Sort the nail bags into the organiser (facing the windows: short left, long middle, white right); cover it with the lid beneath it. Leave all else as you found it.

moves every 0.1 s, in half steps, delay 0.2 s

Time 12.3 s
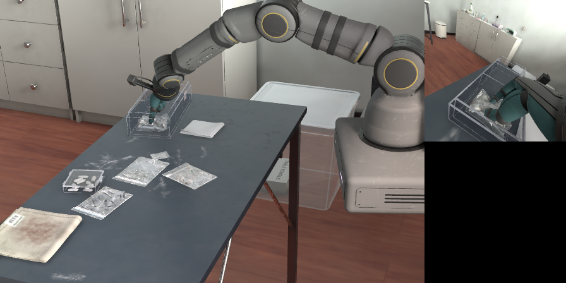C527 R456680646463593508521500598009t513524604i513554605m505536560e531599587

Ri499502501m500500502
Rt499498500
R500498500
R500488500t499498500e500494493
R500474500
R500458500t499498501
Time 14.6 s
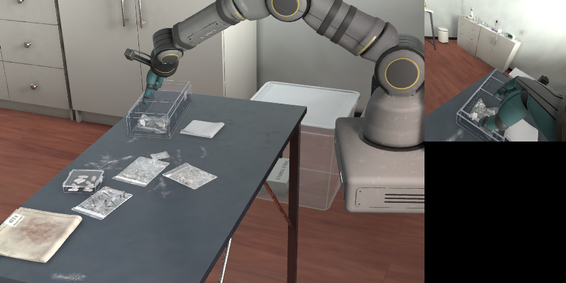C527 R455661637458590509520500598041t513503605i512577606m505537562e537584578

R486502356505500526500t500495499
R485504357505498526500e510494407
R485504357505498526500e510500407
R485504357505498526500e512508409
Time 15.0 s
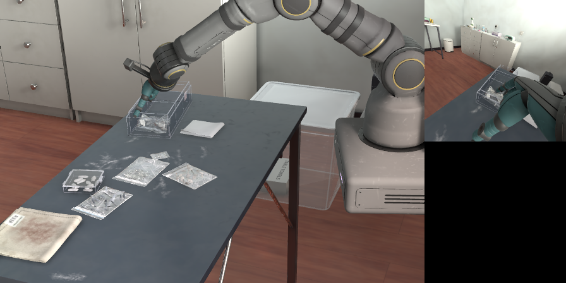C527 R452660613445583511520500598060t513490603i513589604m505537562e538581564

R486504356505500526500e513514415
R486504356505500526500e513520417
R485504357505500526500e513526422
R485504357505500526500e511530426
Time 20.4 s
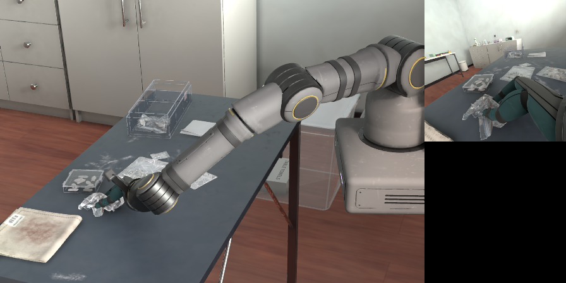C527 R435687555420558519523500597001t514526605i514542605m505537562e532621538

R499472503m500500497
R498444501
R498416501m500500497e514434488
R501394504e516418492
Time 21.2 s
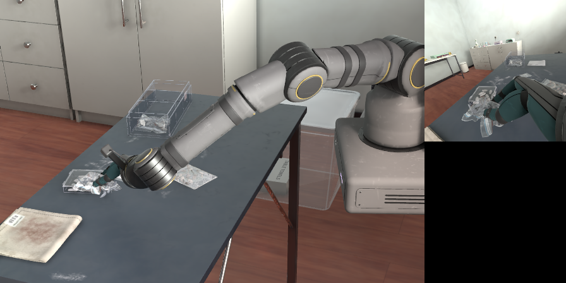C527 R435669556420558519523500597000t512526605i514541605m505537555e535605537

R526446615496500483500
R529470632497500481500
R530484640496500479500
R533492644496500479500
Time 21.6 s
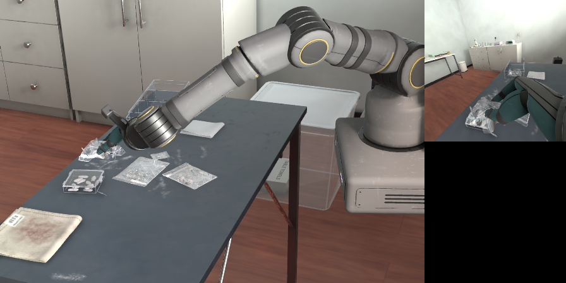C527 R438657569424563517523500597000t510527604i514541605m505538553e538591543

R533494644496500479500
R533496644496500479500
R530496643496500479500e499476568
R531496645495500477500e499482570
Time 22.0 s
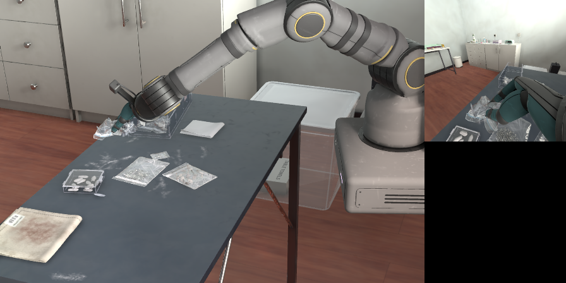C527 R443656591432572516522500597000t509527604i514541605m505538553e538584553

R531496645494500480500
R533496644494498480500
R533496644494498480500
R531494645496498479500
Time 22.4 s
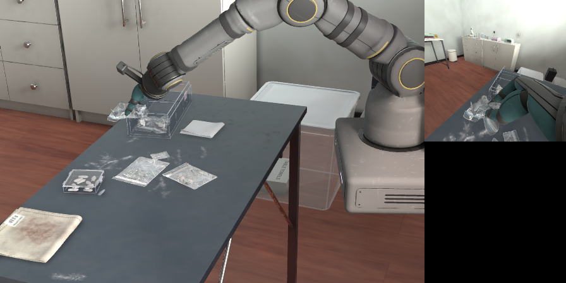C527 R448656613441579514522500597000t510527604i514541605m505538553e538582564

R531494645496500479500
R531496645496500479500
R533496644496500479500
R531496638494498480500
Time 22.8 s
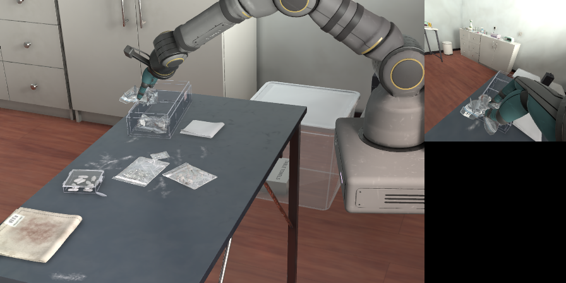C527 R454656638451587511522500598000t511527604i514541605m505538553e538582578

R530496629495498482500e502538580
R523496607497498485500e501540564
R517498584498500489500e500536550
R511498553500500493500e501526535
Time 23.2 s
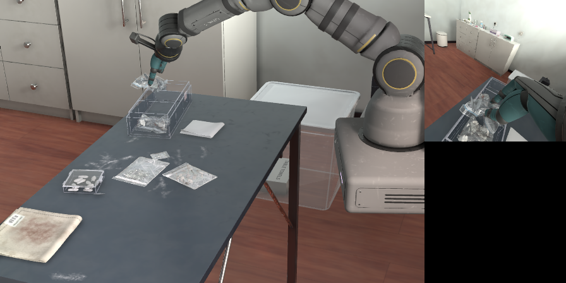C527 R458655656460591509521500598000t511527604i514541605m505538553e538588591

R507498529499500496500e502514521
hold
R501498504500500500500
hold
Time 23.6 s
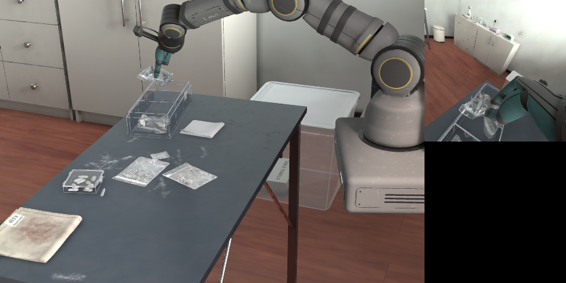C527 R460655665464593508521500598000t511527604i514541605m505538553e539591596

hold
hold
hold
hold
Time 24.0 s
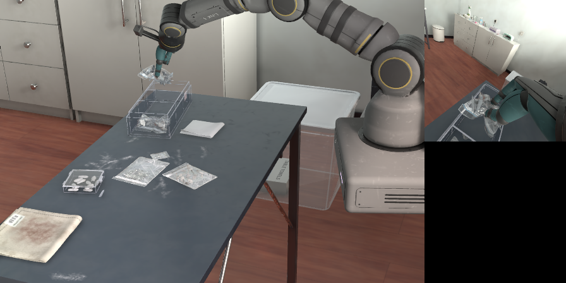C527 R460655665463593508521500598000t510526604i514541605m505538553e539591596

hold
hold
hold
hold
hold
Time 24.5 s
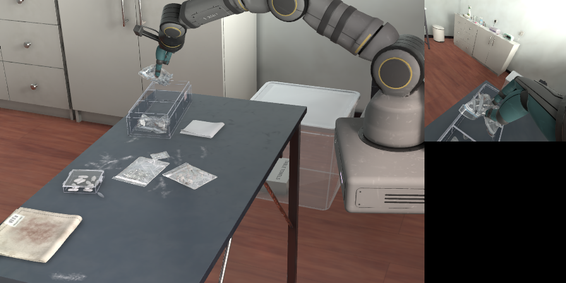C527 R460655665463593508521500598000t509527604i514541605m505538553e539591596

hold
hold
hold
hold
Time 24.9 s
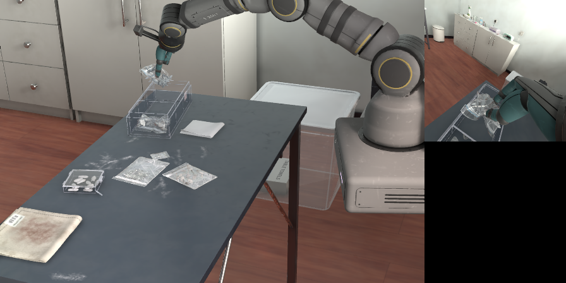C527 R460655665463593508521500598000t509527604i514541605m505538553e539591596

hold
hold
hold
hold
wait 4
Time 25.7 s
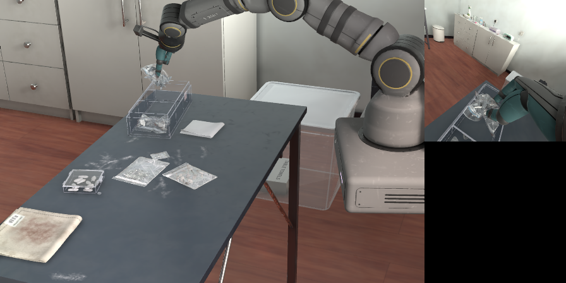C527 R460655665463593508521500598000t509527604i514541605m505538553e539591596

hold
hold
hold
hold
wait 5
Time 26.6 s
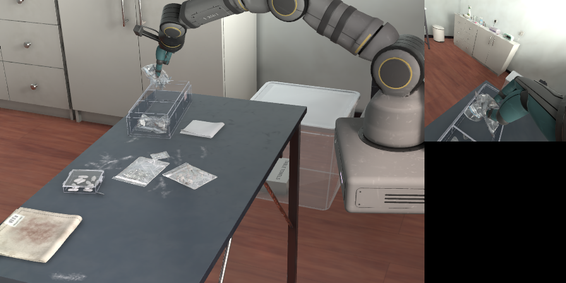C527 R460655665463593508521500598000t509527604i514541605m505538553e539591596

hold
hold
hold
hold
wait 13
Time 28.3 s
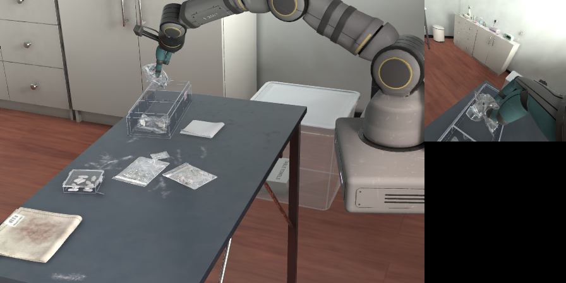C527 R460655665463593508521500598000t509527604i514541605m505538553e539591596

R500512500
R500528500
R502548499
R502562499
R500570500
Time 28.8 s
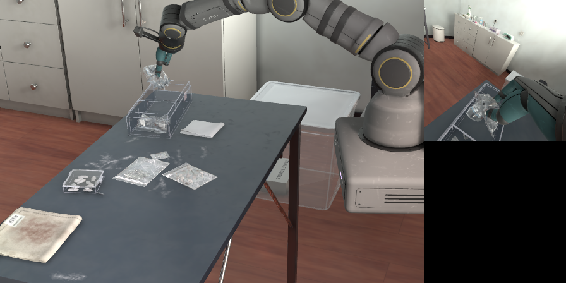C527 R460657665463593508521500598000t509527604i514541605m505538553e538592596

R500574500
R500576500
R500574500
R500566500
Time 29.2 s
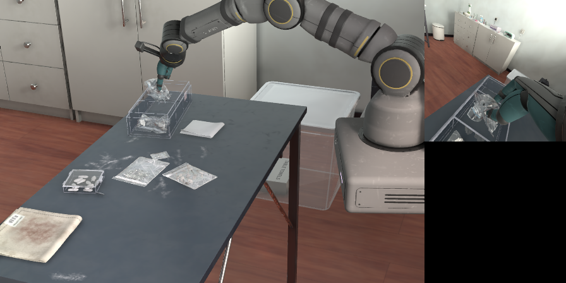C527 R460668665463593508521500598000t509527604i514541605m505538553e536598597

R500554500
R500536500
hold
R500506500
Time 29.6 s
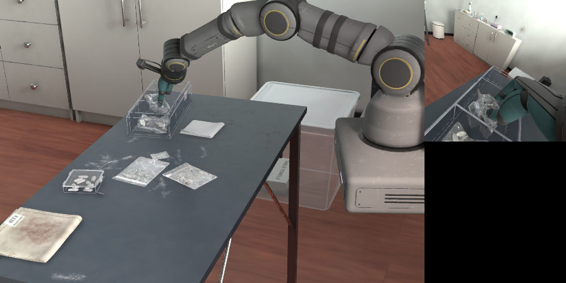C527 R460679665463593508521500598000t509527604i514541605m505538553e534603597

hold
hold
hold
hold
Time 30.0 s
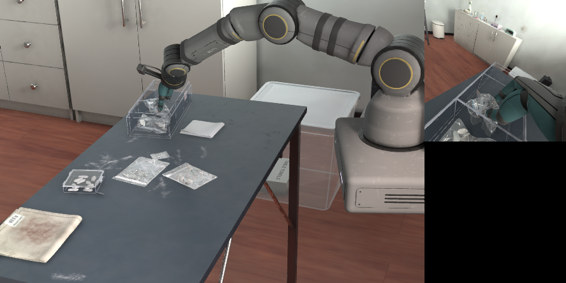C527 R460680665463593508521500598000t510527604i514541605m505538553e534603597

Rt504512497i502490496m500500501
Rt503503499i500503499m500500505
Rt502496500i497515501m500498507
Rt502495500i497515500m500499507
Rt501494501i498512500m500500505
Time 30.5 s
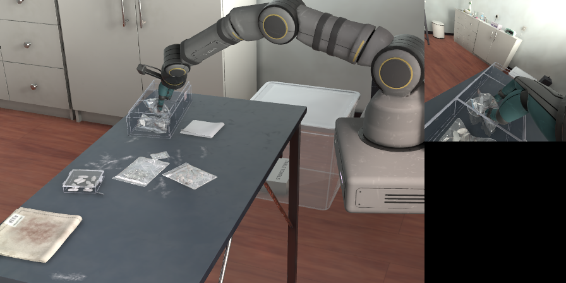C527 R460680665463593508521500598001t512527604i515545605m505537557e534603597

Ri499505500m500500502
Rt500499500m500500502
Rm500500501
hold
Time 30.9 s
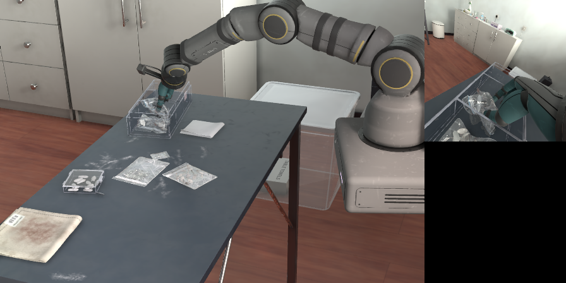C527 R460680665463593508521500598011t513523604i512557606m505536562e534603597

Rt500499500
R500488500
R500476500
R500460500
R500450500
R500448500
R501450502e507474493
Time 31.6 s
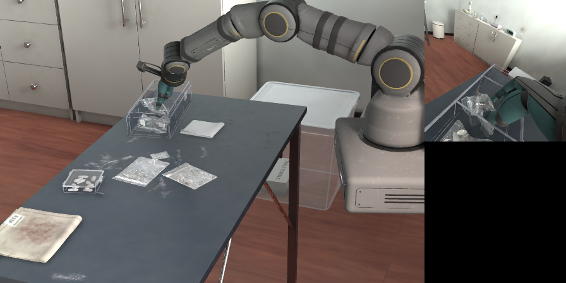C527 R460676665463593508521500598012t513522604i512557606m505536562e535601597

R501464502
R500476500
hold
hold
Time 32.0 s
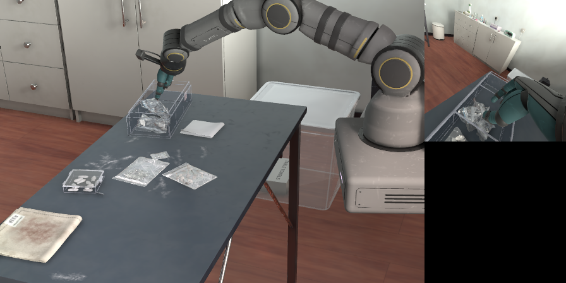C527 R460669665463593508521500598012t513522604i512557606m505536562e536597596

hold
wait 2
R500482500t500497500i500503500
R501468497500496500500t500492500i500508500
R506468484498484504500t500486500i500513500
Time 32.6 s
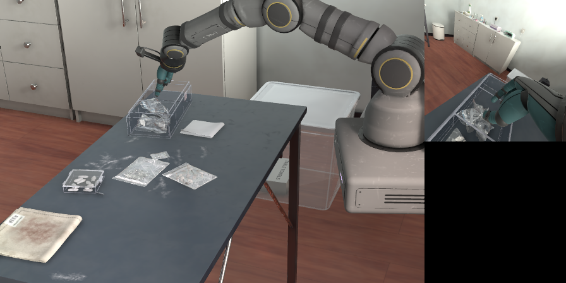C527 R460669665463593508521500598012t513522604i512557606m505536562e536597596

R512482468497468507500t500483500i500516500
R518500447495452511500t500482500i500518500
R522514428492442513500t500482499i500518498
R528512405489432517500t500485499i500513498
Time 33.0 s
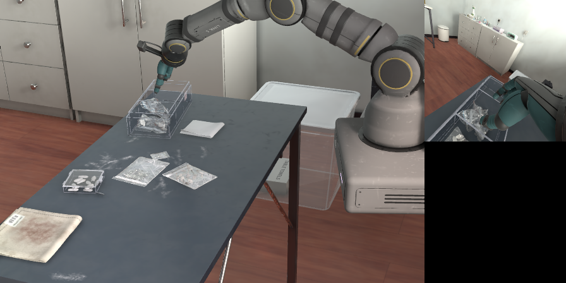C527 R461665662461592504512501599035t513507605i512573606m505537563e540589595

R532504385487426520500
R537494370485424524500
R537488360484424527500
R540486357483428528500
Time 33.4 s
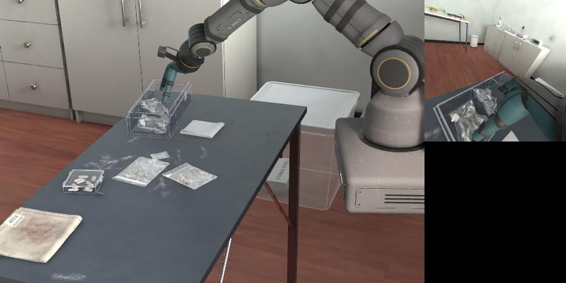C527 R465666647455588484476505597061t513489603i512589604m505537563e549578596

R543486354483430528500t501500500e577468538
R547488354481434529500t502500500e567478532
R551490356478438529500
R555492358477440530500t499500500
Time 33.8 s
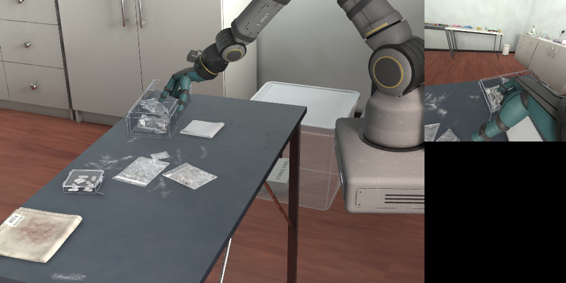C527 R471664625454579460441507581060t513490603i512589604m505537563e561571600

R557496362475444528500
R552512372477450527500
R545530386479458523500
R527546417485470517500
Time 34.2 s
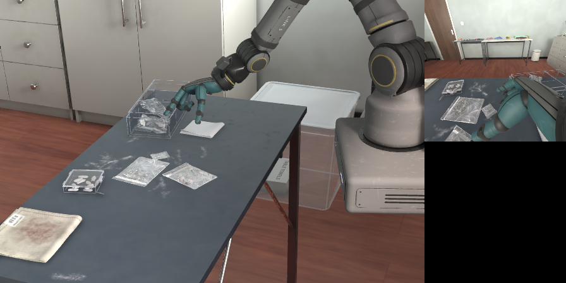C527 R479663603459566438419504558060t513490603i512589604m505537563e565570602

R514550448
R504538473
hold
hold
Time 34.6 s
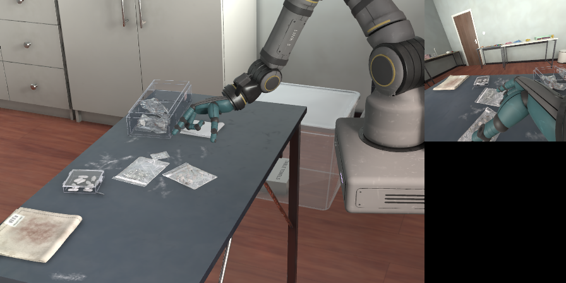C527 R484669589464558427410500544060t513490603i512589604m505537563e562576607

hold
hold
hold
hold
R498512497t500508502i500498501
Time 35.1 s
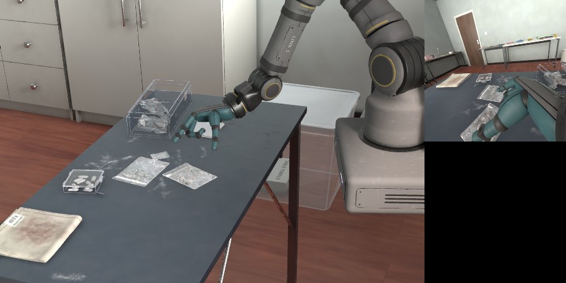C527 R484670588464557426410500544060t513490603i512589604m505537563e561577608

R494526492t500510501i500495501
R492544484t500509501e480536520
R490554481t500505500i500495501e475544524
R487558477t500505500i500494500
R488560474t500505500i500494500
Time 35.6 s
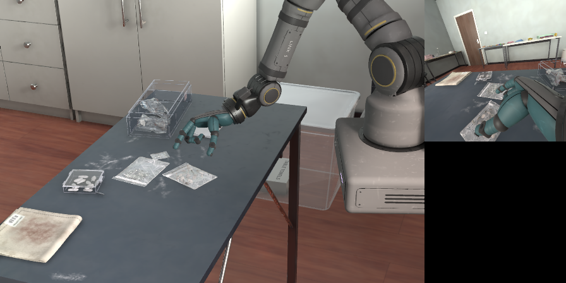C527 R483676587464557426410500544048t513500604i512583605m505537563e559581610

R487556477t500506500i500496500
R491548482t500505500i500495500
R494532487t500504500i500495500
R497518492t500504500i500495500
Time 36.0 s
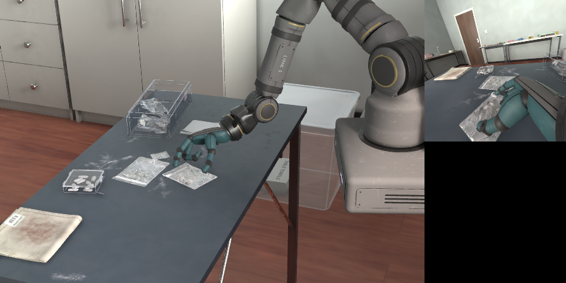C527 R481684583464557426410500544038t513506604i512576605m505537563e554589612

Ri500495500
Rt500503500i500495500
Rt499503500i500495500
Rt499504500i500495500
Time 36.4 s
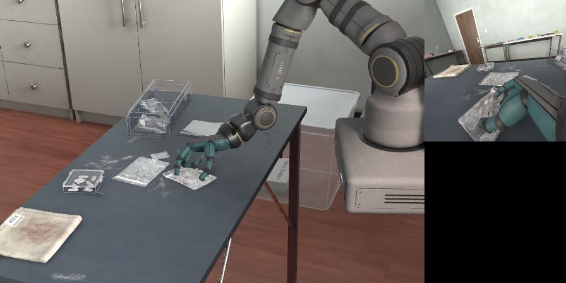C527 R481687582464557426410500544031t513509604i513570605m505537563e552590613

Rt499504500i500495500
Rt499504500i500495500
Rt499504500i500495500
Rt499504500i500495500
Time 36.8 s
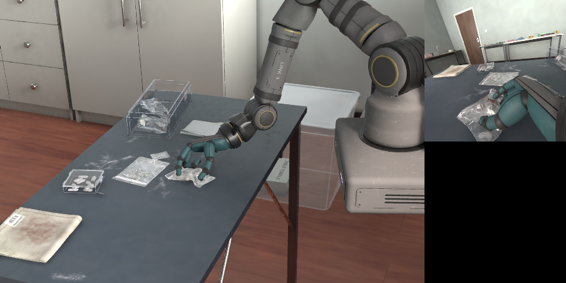C527 R481687582464557426410500544026t514512605i513565605m505537563e552590613

Rt499504500i500495500
Rt499504500i500495500
Rt499504500i500495500
Rt499505500i500495500
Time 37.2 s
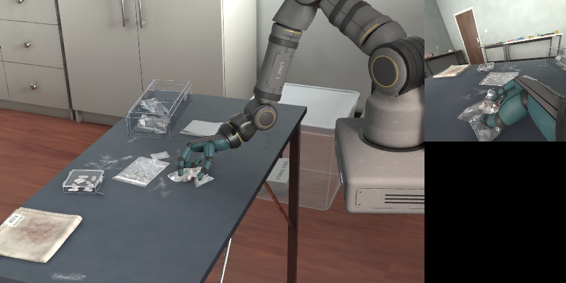C527 R481687582464557426410500544019t514516605i513560605m505537562e552590613

Rt499505500i500495500
Rt499505500i500494500
Rt499505500i500494500
Rt499505500i500494500
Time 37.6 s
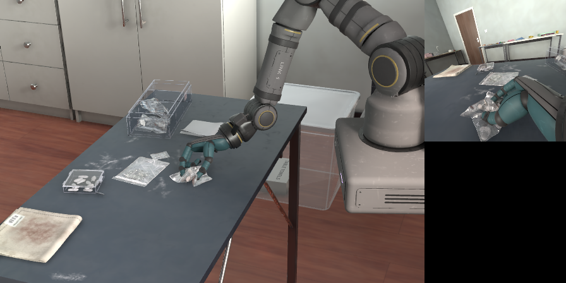C527 R481687582464557426410500544012t514521605i513554606m505537563e552590613

Rt499505500i501493500
Rt499506500i501493500
Rt499506499i501492499
Rt499507499i501492498
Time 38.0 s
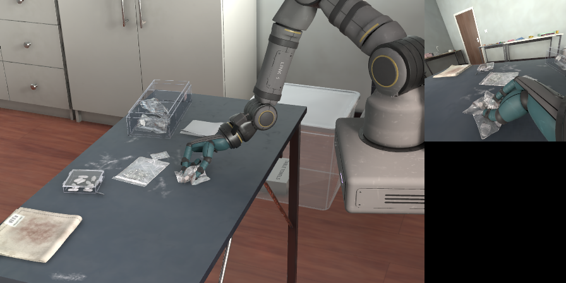C527 R481687582464557426410500544004t514526605i514548606m505537563e552590613

Rt499507500i501492498
Rt498503499i500496499
Rt499509497i501491497m500500499
Rt500515495i503485494m500500497
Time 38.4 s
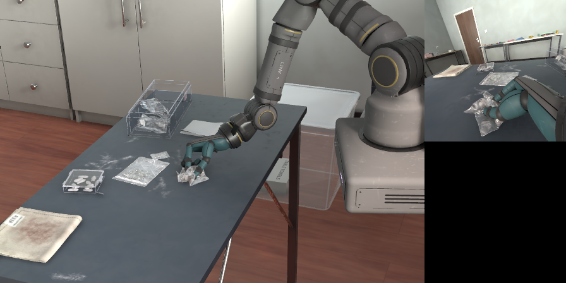C527 R481687582464557426410500544000t514527605i514543606m505537562e553590613

Rt500518494i503483493
R500496500m500500497
R498482501m500500497
R498460501
R500432500m500500497
R501408502
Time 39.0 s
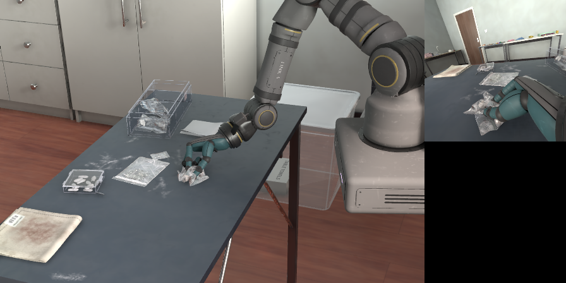C527 R481685582464557426410500544000t514528605i515542605m505537558e553589612

R499392506500502500500m500500497e551416461
R497384517501506497500
R495390539503514493500m500500498
R491404566504524488500m500501498
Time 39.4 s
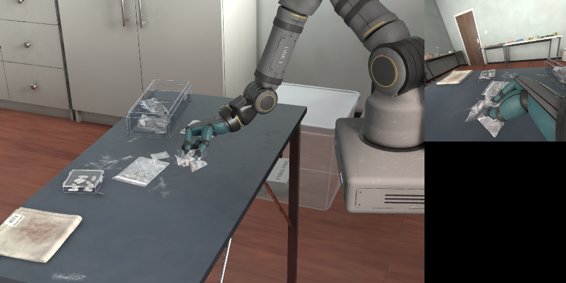C527 R481672582464557427410500544000t513528605i515543605m505537555e560576606

R485432596508536483500
R480458619508544480500
R478478634510550479500
R477488640512552478500
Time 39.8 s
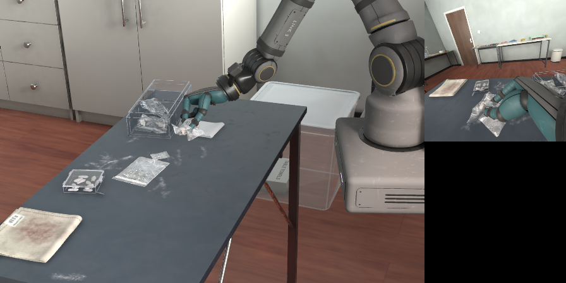C527 R479658593459562433417504555000t512528605i515542605m505538553e567567599

R478494641512554478500e497502502
R478496641512554478500e490508507
R477496640512554478500e481514508
R477496640512554478500
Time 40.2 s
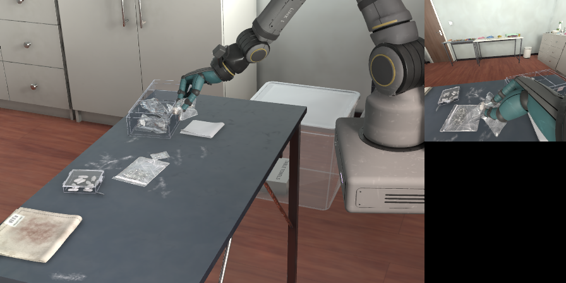C527 R475656617449572452439509579000t511527605i515542605m505538553e567567599

R475494641513554477500t503519494
R475494641511554476500i502485493
R474494642512554475500
R474496639511554476500
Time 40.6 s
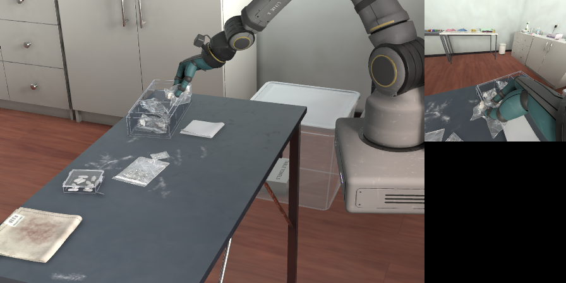C527 R472656637447579469461510592000t511527605i515541605m505538553e563570600

R476496634512552478500
R476498624513548480500e437568520
R477498614511542481500e438576519
R479498603511538483500
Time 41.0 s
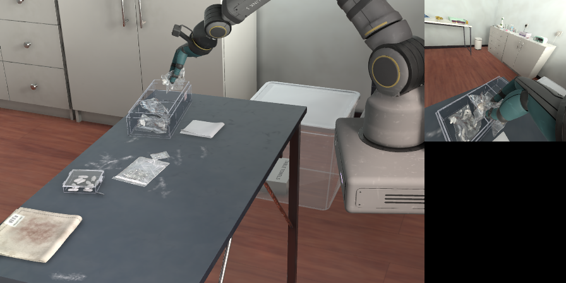C527 R468656659452587488489508599000t508528605i515541605m505538553e555579604

R482498589507534486500
R485500575507530488500
R489500563505524489500
R490500547506518491500
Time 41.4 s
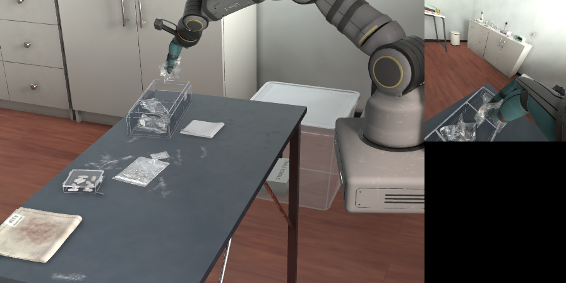C527 R465655675459591501510503599000t504529604i516540604m505538553e546592607

R494500530504512495500
hold
hold
hold
